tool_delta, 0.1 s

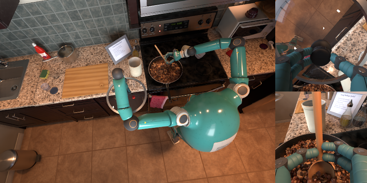R 166 983 784, -89 45 4, 5 0 100, 4, tips 0 -13 130, 12 9 131, -12 9 130. L -165 881 432, 1 100 0, -69 1 73, 33, tips 0 26 145, 12 -24 146, -12 -24 146. Base. Camera 1124, -7 90 43, 100 8 0

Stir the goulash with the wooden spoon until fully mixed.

R481506445497500501496t500517487i500486491m500485489 L500499497500500500485t500469486i500524490m500524491 B500500500
